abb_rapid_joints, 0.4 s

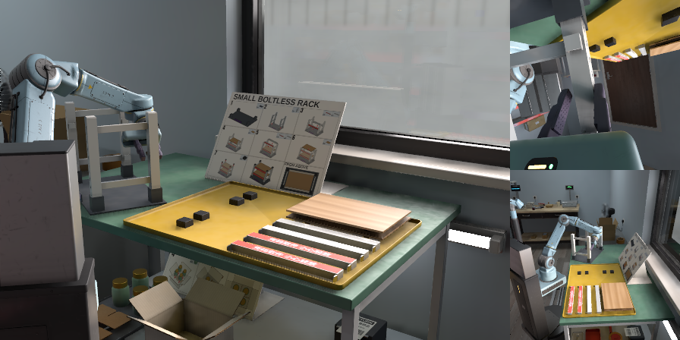R joints -12 36 -57 97 -53 108 85, 360 -270 139, -79 -25 -56, 31 -95 -1, 36. Torso joints 414. Base. Camera -1157 -288 492, 95 -16 -26, -17 -99 0
MoveAbsJ [-11.5,36.5,-57.2,97.3,-53.3,107.7,84.7], vmax, fine, tool0;
g_MoveTo 35.7;
Set_torso [413.5];
Set_base [0.0,0.0,0.0];

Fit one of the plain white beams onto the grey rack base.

MoveAbsJ [-11.3,36.9,-57.4,94.5,-54.0,110.5,82.4], vmax, fine, tool0;
